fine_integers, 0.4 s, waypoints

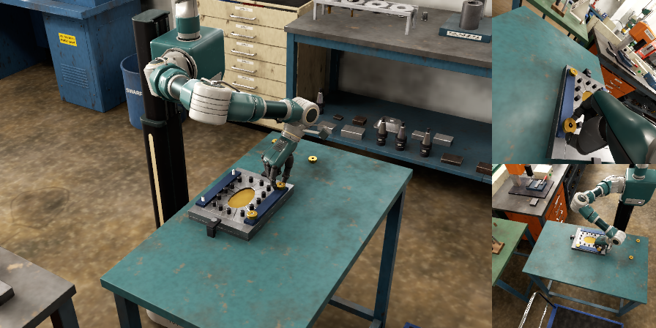R 463 -188 58, 0 0 -100, -36 -93 0, 9, tips 12 30 124, 15 64 125, 7 44 65, -9 40 58, -21 40 53. Base. Camera 1051 -1426 993, -42 74 -53, 88 48 -3
46254,-18841,5778,30869,-5732,-10,877,1235,3001,12399,1510,6368,12530,666,4388,6529,-948,3996,5817,-2126,4014,5271,0,0,0

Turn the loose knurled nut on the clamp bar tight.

46603,-18780,5789,24489,-19723,-9,0,1885,4608,11968,1773,4732,11993,669,4491,6225,-950,4070,5734,-2113,4075,5175,-20,-49,-3
